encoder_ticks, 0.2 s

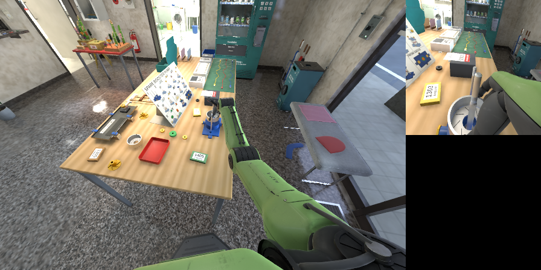R joints 51 3 50 -57 41, 778 -171 108, 24 36 -90, 83 -56 0, 53, tips 15 1 125, 15 92 126, 6 45 63, -10 43 56. Torso joints 719. Base. Head -8 48. Camera 129 -12 653, 66 -9 -74, -14 -99 0
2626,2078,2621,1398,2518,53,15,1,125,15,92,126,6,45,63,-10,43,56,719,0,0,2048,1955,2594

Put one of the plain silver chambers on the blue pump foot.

2622,2078,2582,1443,2518,38,16,24,125,16,71,126,6,44,63,-10,43,56,719,0,0,2048,1954,2596
